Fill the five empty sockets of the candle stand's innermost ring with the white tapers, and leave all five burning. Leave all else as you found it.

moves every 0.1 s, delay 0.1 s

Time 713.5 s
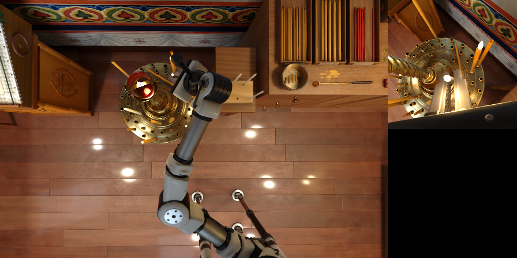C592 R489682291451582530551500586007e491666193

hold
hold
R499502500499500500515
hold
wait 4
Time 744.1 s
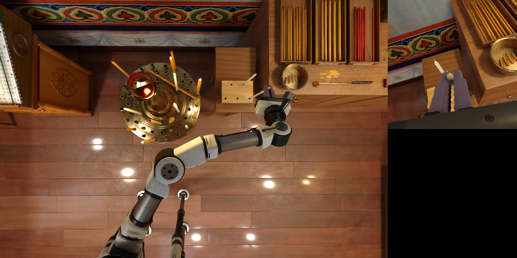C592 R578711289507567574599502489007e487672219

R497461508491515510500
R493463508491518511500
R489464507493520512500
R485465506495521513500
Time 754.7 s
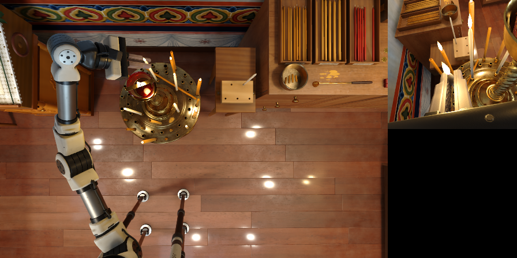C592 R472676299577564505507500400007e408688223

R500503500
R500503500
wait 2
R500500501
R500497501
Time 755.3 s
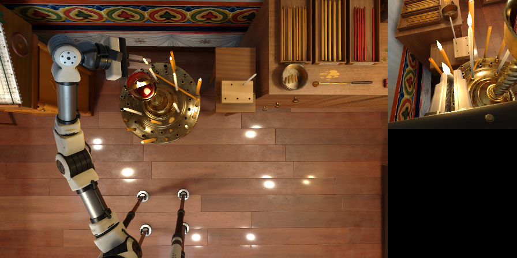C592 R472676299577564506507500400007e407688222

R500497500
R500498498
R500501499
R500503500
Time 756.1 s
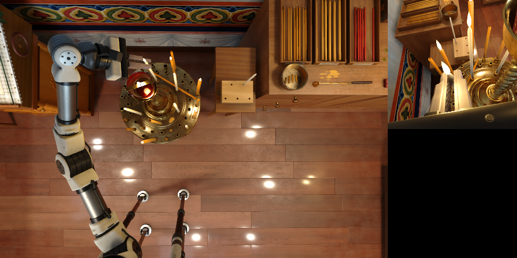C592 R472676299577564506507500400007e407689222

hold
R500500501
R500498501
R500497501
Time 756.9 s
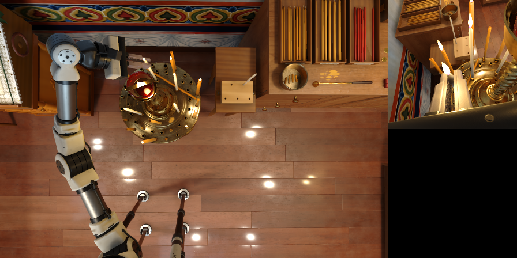C592 R471676300577564505507500400007e408687222

R500503500
R500503500
hold
hold
R500500501
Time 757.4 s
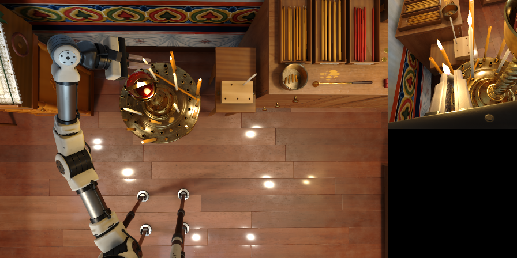C592 R471676299577564506507501400007e407688222

R500497501
R501497500
R502498500
R502501501
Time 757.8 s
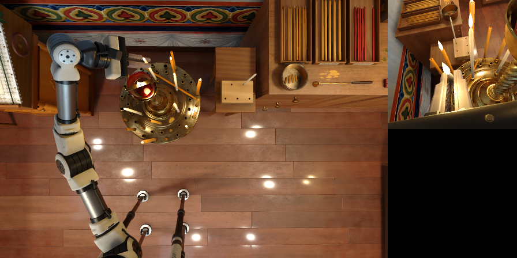C592 R472676300577564505507500400007e408687223

R501503501
R500504500
R499503500
R499503500
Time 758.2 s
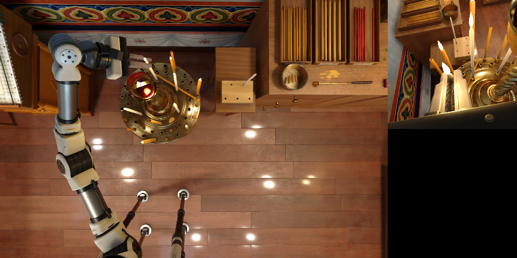C592 R472676300577564506507500400007e407688223

hold
hold
R501500501
R500497500
R499497499
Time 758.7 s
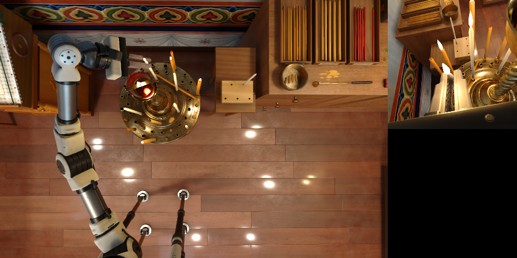C592 R472676300577564505507500400007e408688223

R498498499
R498501499
R499503500
R500504500
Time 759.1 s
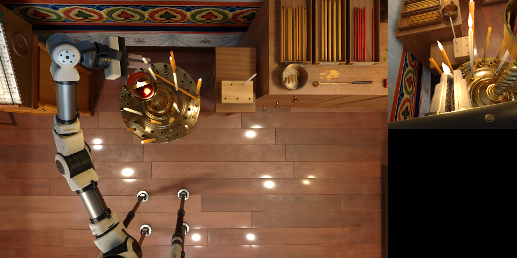C592 R471676299577564505507500400007e407688222

R500503500
R500503500
hold
hold
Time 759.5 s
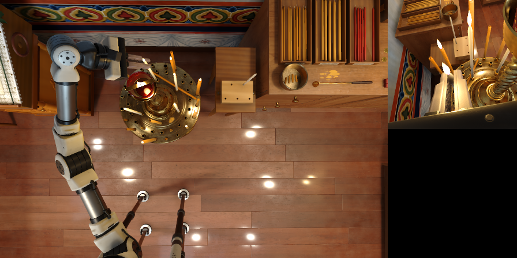C592 R471676299577564506507500400007e407688222

R501500501
R501497501
R502497500
R503498499
R503501499
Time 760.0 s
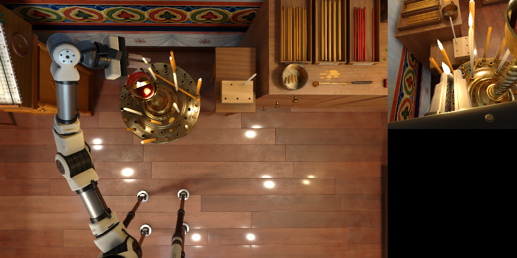C592 R471676300577564505507500400007e407687222

R501503500
R500504500
R500503500
R500503500
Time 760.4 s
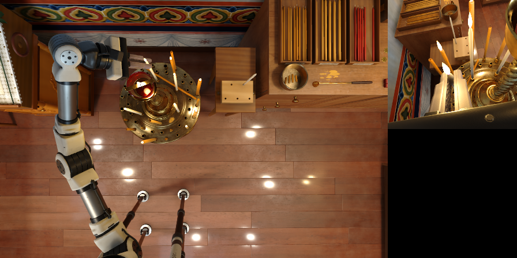C592 R472677299577564506507500400007e407688222

hold
hold
R500500501
R500497501
hold
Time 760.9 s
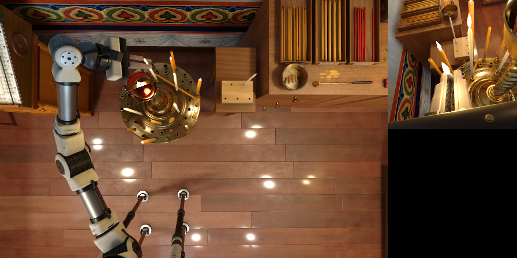C592 R472676299577564505507500400007e407688222

R499498500
R498501500
R499503500
R500504500
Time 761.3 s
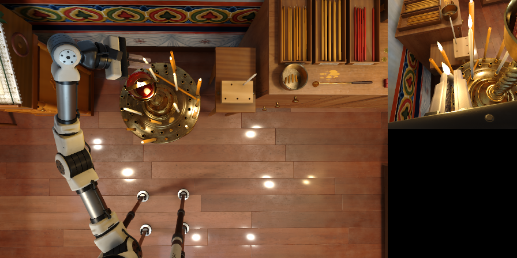C592 R472676299577564505507500400007e407688222

R500503500
R500503500
hold
R500503501
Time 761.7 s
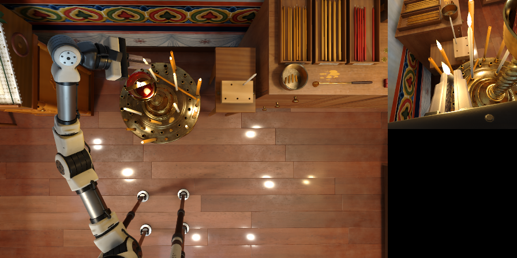C592 R471676299577564506507500400007e407688222

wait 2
R500500501
R501497501
R501497501
R501498502
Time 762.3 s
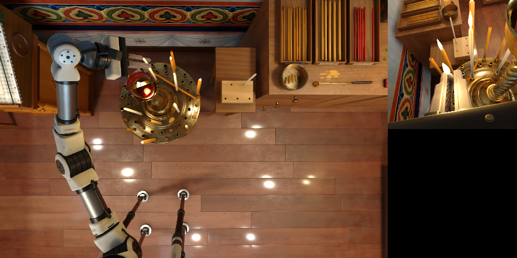C592 R472676300577564505507500400007e407687222

R500501502
R500503501
R500504500
R500503500
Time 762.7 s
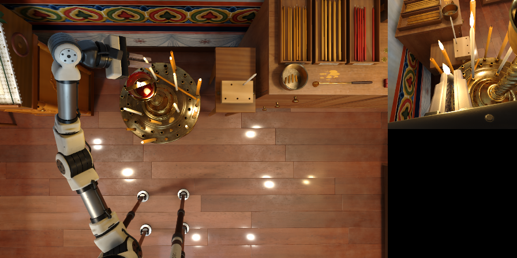C592 R472676300577564505507500400007e408688223

R500503500
hold
hold
R500500501
R500497501
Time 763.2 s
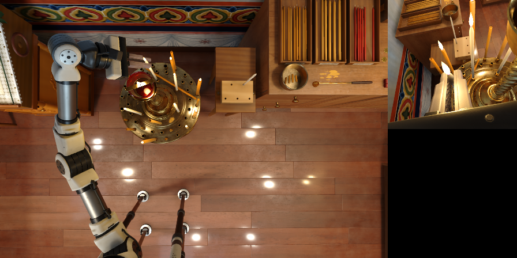C592 R472676300577564506507500400007e407688222

R500497500
R500498498
R499501499
R499503500
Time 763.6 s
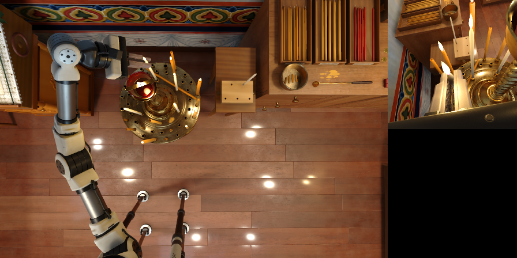C592 R472676300577564505507500400007e407687222

R500504500
R500503500
R500503500
hold
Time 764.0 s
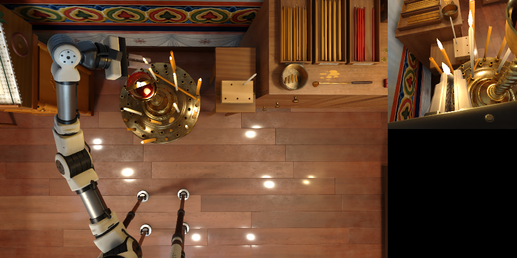C592 R471676300577564506507500400007e407688222

hold
R501500501
R501497501
R503497500
R503498499
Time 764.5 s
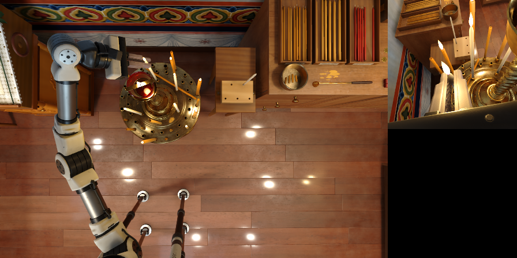C592 R472676300577564505507500400007e408687223

R502501499
R501503500
R500504500
R500503500
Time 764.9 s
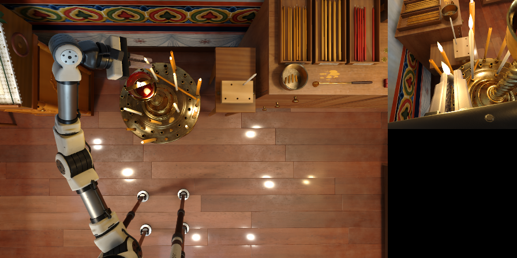C592 R473676300577564505507500400007e407688222

R500503500
hold
hold
R500500501
R500497500
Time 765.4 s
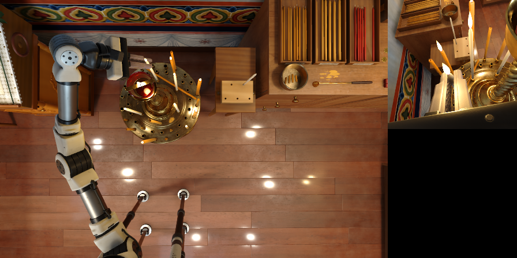C592 R472676299577564506507500400007e407688222

R499497499
R498498498
R498501499
R499503500
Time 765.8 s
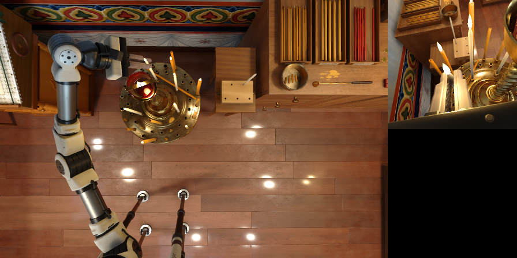C592 R472676299577564505507500400007e407688222

R500504500
R500503500
R500503500
hold
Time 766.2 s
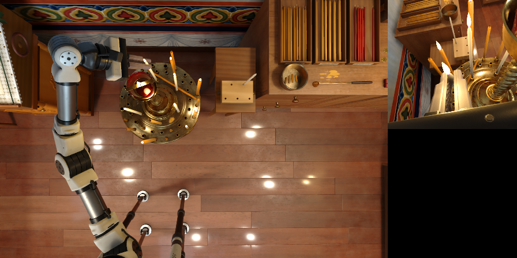C592 R472676299577564506507501400007e407688222

hold
R500500501
R500498501
R501497500499500499500
R501498499500500498500
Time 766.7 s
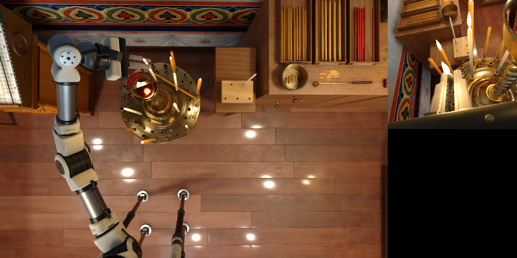C592 R472676299577564505507500400007e407688222

hold
hold
hold
hold
R501501500
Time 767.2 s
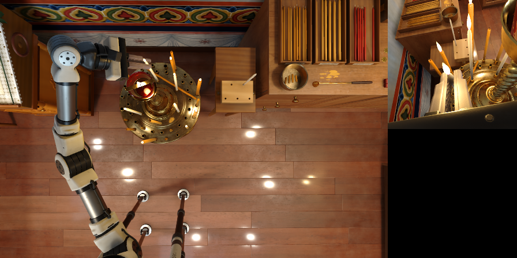C592 R472676299578563505507500400007e407688222

R501502501
R500503501
R500503500
R500503499
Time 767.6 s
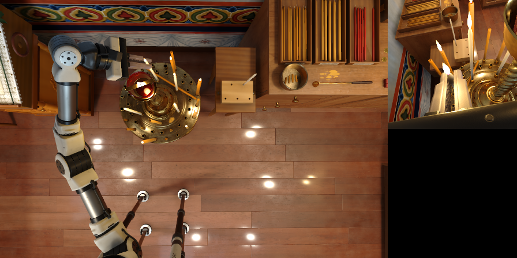C592 R472676299578562505507500400007e407689222

R500503500
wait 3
R500500500
R500498500
R500497500
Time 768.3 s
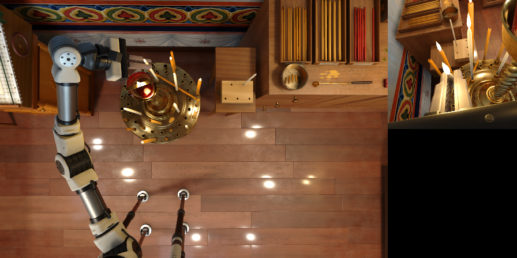C592 R472676299578562505507500400007e406689222

R500498499
hold
R500501500
R500502500
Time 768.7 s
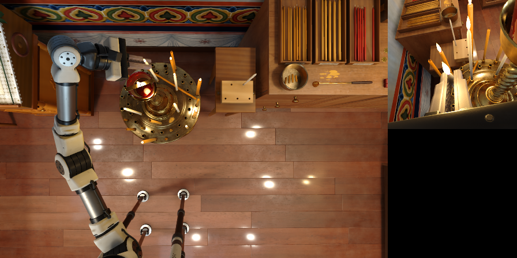C592 R472676299578563505507500400007e406689222

R500503500
R500503500
R500503500
hold
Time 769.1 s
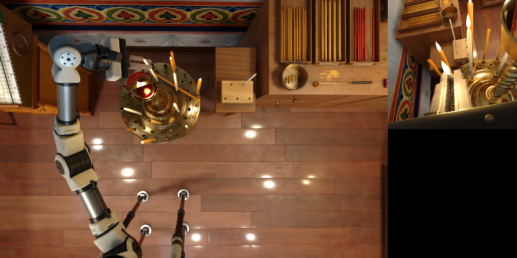C592 R472676299578562505507500400007e406689222

hold
R501500500
R501498500
R500497501
hold
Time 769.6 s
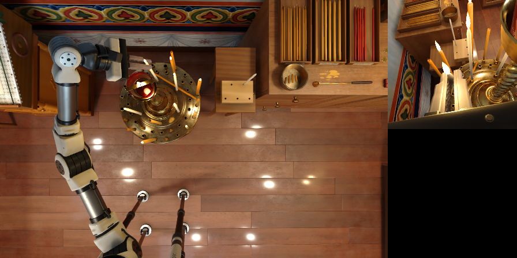C592 R472676299578563505507500400007e406689222

R499500501
hold
R500502500
R500503500
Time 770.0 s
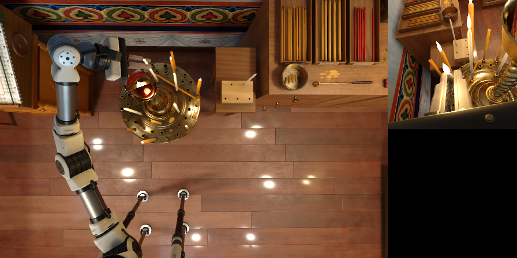C592 R472676299578563505507500400007e407688222

R500503500
R500503500
hold
hold
